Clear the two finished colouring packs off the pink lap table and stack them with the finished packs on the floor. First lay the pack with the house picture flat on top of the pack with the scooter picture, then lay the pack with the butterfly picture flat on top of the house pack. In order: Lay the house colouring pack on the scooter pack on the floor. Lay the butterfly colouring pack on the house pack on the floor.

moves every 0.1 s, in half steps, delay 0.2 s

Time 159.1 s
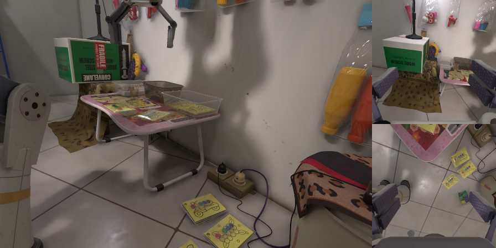C519 R469498378500600500600500492120e476374392 L286475438568507573573489432120e255417358

hold
R500504500 L500504500
R500514500e498514507 L500514500e500512500
R502528499e492528513 L500528500e499528498
R502542499497500500500e489544518 L500542500e500540497
R499554496496500501500e494558522 L500552500e501546504
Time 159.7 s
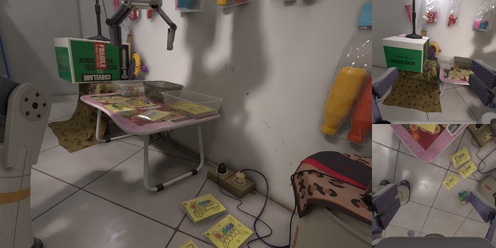C519 R469501378500600500600500492120e476378393 L286478438568507573573489432120e255419358

R500566493493500500500e501572527 L500560500498500501500e502548516
R500562493493500500500e503568523 L500554500e502544513
R500554493494500502500e502560519 L500546500499500498500e500542507
R500550493496500501500e500556517 L500542500e500544500
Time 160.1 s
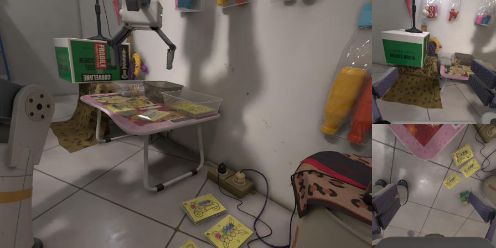C519 R469514377500600495600500492120e475392399 L286490438568508572573489432120e255429361

R500554493494500499500e502558519 L500544500e499546496
R500554493493500500500e502558519 L500542500e500548493
R498552494494500502500e502558519 L500542500e500548493
R499548496496500501500e502554516 L500538500e500546490
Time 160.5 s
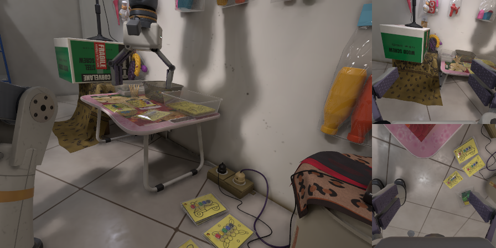C519 R469525376499600491600500492120e475404403 L286499438568508572573488433120e255438360

R499546496494500499500e502552516 L500536500e500542493
R499542496494500499500e501548514 L500532500e500538493
R499542496496500501500e501548514 L500532500e501538494
R500542497496500501500e501546514 L498532501e501536494
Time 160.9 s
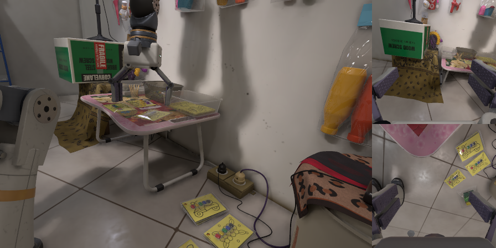C519 R469535374499599487600500492120e476415406 L286507438568508572573488432120e255448359

R500546497496500501500e501550514 L500534500e500538497
R500540497496500501500e500546513 L500532500503500500500e502542489
R500530497e499532508 L500522500e502540483
R500516500e501518504 L500510500e499522488
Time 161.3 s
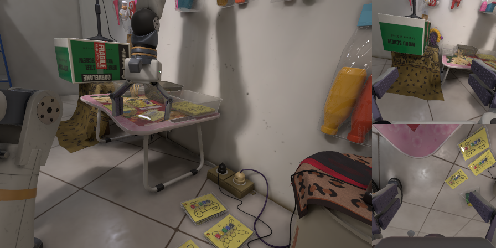C519 R469544374498599484600500492120e476425409 L286514439568508573573488433120e255456357

Re501504502
hold
hold
hold
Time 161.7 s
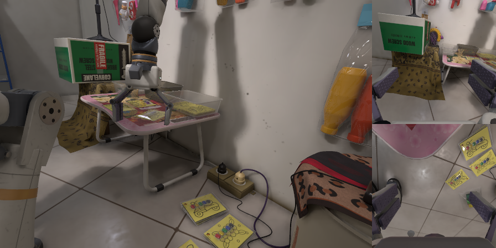C519 R469546374498599483600500492120e476427410 L286515438568507573573489432120e256459355

R496496511498504504460 L500500500
R493494523499506508460
R492492526500508510460e506478485
R493494523500508510500e496486495
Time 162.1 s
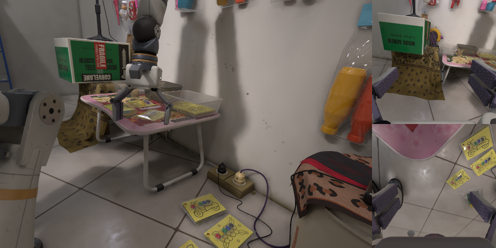C519 R468545376495598483599503489120e477425408 L286515439568507573573489432120e256459355

R495494524500508510460e485490504
R495494524500508510460e479492508
R494492522500508510460e477494510
R490490530504512515460e478492511
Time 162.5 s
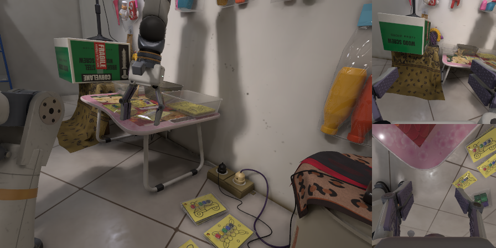C519 R467544381487598484598510484071e474422408 L286515439568507573573489432120e256459355

R485488544508518521460e478498511
R481486552513522528470e478502514
R479486556518522527500e484508512
R477488563521524524500e491512512
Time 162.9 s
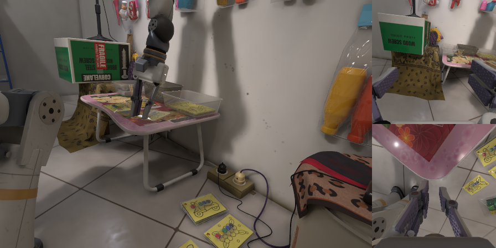C519 R464541390472596491593525474000e469422411 L286515439568507573573489432120e256459355

R475494569523528520500e494516512
R472500576523530517500e484524519
R468502584522532513500e465528527
R464502592520534513500e456528528
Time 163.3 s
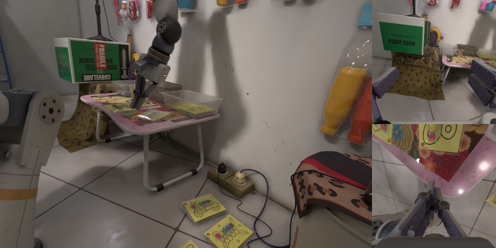C519 R459540404458590512582543462000e466425414 L286515439568507573573489432120e256458356

R462506599517536512500e466522521
R461506605517536512500e481512512
R460506606514538512500
R462506599510536510500
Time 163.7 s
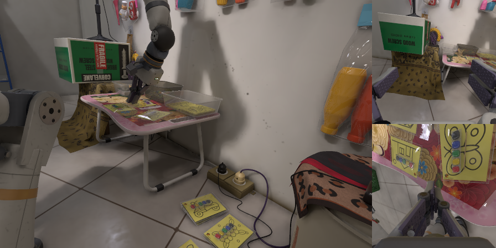C519 R451541424456583533567555450000e459429418 L286515439568507573573489432120e256458355

R468506584508530507500
R477504560506522505500
R488502534
R497502512503506500500
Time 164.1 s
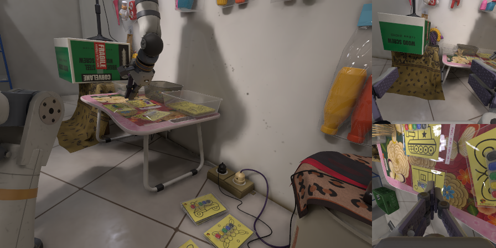C519 R444542442459579546552562441000e456430420 L286515439568507573573489432120e256458356

hold
R500500500
hold
hold
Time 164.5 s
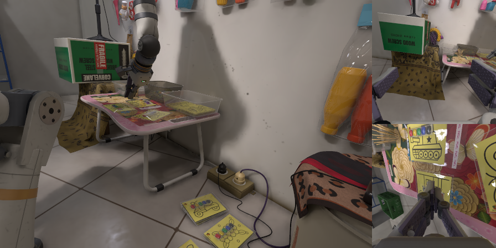C519 R444542443460578548550563440000e455430420 L286515439568507573573489432120e256458356

R500510507500502500500
R500522513497504500500
R499534518497508500500
R497542520499508498500
R498540514499506498500
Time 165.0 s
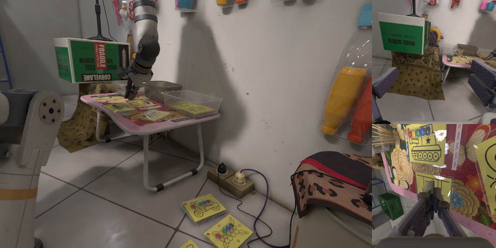C519 R444545445461579548549562438000e455434421 L286515439568507573573489432120e256458356

R500532507500506500500
R496520501500508500500
R488508497502512499500
R476504491500522500500
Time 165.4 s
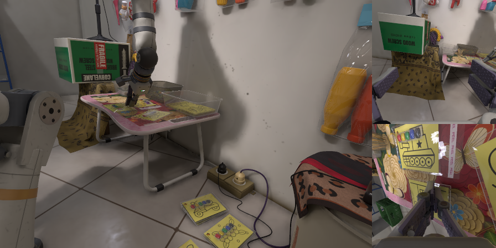C519 R444553448464579550546562436000e455441423 L286515439568507573573489432120e256458356

R466502488500530500500
R461502485500536500500e440504510
R457502483500540500500e436510508
R456502481500540500500e436508505
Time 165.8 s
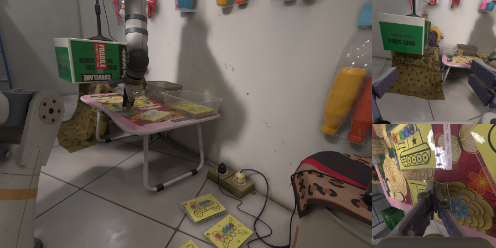C519 R438553446473579556534562429000e447441424 L286515439568507573573489432120e256458355

R455502484500540500500
R455502484498540501500
R457502483498538501500e456508498
R464502485500532500500e477510500
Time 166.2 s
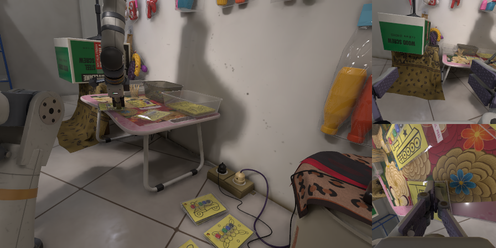C519 R429553443490578561512562422000e434442425 L286515439568507573573489432120e256459355

R472502489500526500500e500508503
R482496493498516501500e511502502
R491488494500506500500e513496500
R492474496504504499500
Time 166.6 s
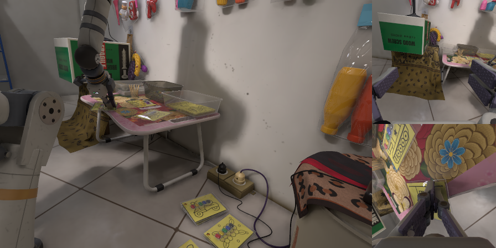C519 R423553440504579562495562421000e432444425 L286515439568507573573489432120e256459355

R486466491507508500540
R474466482514516499540e484510499
R464472472522524496540e486544505
R459482466525526493540e475572504
